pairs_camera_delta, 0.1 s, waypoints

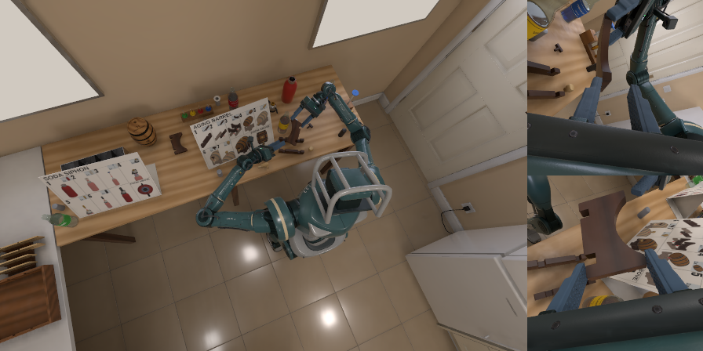R 177 -279 1288, -65 67 36, -69 -33 -64, 73. L 81 -158 1230, 80 -48 36, 49 19 -85, 34. Base. Camera 1380, 7 -29 -95

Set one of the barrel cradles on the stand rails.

R: position x=+1 y=-1 z=-1 rotation rx=-0.1 ry=-0.1 rz=+0.1 grip=-10 | L: position x=+20 y=-3 z=+17 rotation rx=-1.7 ry=-5.7 rz=-4.1 | base forward=+0 left=+0 turn_left=+0.0
